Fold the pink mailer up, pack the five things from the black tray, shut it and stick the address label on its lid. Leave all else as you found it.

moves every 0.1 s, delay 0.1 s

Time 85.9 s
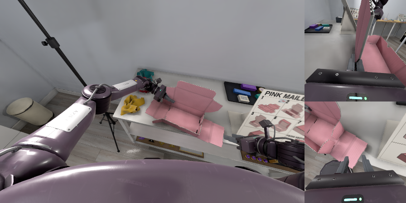C554 R597629290484585551599514509040e608537187 L534633348585526455454500411003e445573307 E500554

R522505500491534510500e510509512 L495489500496500493500
R519506501491531509500e513507515 L495490500497500493500
R507511503494521506500e513507515 L497494499498500495500
R496514505497510502500
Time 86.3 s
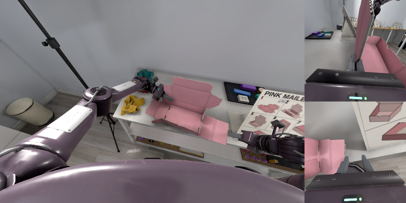C554 R606633291494590544588525460040e612540191 L532629349587515454454500411003e445575306 E500554

R495509503499504500500
R498502500500501500500
hold
hold
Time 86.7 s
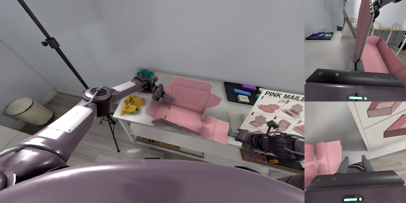C554 R604636292495590543586526455040e615542194 L532629349588515454454500411003e445576306 E500554

hold
hold
L498498498
hold
hold
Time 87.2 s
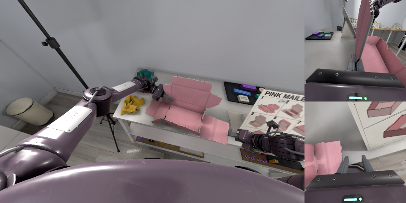C554 R604636292495590543586526455040e615542194 L532629349588515454454500411003e445575306 E500554

hold
R495499501
R491499503
R492499503 L500500498501500501500
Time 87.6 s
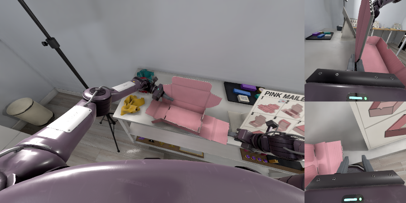C554 R603636293496590543586526455040e615542195 L532629349588515454454500411003e445575306 E500554

L501502497501500502500
R496500501502500503500 L503505496502500503500
R494502502503500505500 L504507495503500505500
R491502503504500507500 L505508494503500506500
